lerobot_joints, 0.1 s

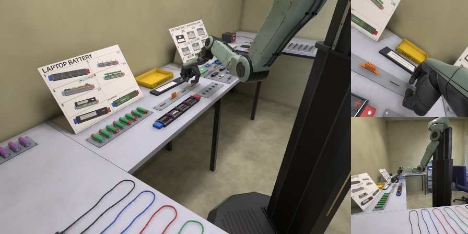R joints 83 24 73 22 -67 -35, 247 -613 806, 3 3 -100, 64 -77 0, 5, tips 22 39 129, 24 74 131, 8 52 89, -13 48 80. Torso joints 673. Base. Camera 509 555 1334, -13 -84 -54, -99 16 -2
{"j1.pos": 82.8, "j2.pos": 23.7, "j3.pos": 73.2, "j4.pos": 22.1, "j5.pos": -67.2, "j6.pos": -34.7, "grip.pos": 5, "thumb_x.pos": 21.9, "thumb_y.pos": 38.8, "thumb_z.pos": 128.8, "index_x.pos": 23.7, "index_y.pos": 74.2, "index_z.pos": 130.8, "middle_x.pos": 8.1, "middle_y.pos": 52.5, "middle_z.pos": 89.1, "ring_x.pos": -13.3, "ring_y.pos": 48.2, "ring_z.pos": 79.7, "t1.pos": 673.2, "forward.pos": 0.0, "left.pos": 0.0, "turn_left.pos": 0.0}

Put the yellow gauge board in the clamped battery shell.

{"j1.pos": 84.8, "j2.pos": 29.0, "j3.pos": 64.2, "j4.pos": 22.9, "j5.pos": -63.2, "j6.pos": -38.8, "grip.pos": 5, "thumb_x.pos": 21.8, "thumb_y.pos": 38.4, "thumb_z.pos": 128.1, "index_x.pos": 23.3, "index_y.pos": 73.9, "index_z.pos": 130.7, "middle_x.pos": 8.1, "middle_y.pos": 52.5, "middle_z.pos": 89.3, "ring_x.pos": -13.3, "ring_y.pos": 48.0, "ring_z.pos": 79.2, "t1.pos": 673.2, "forward.pos": 0.0, "left.pos": 0.0, "turn_left.pos": 0.0}
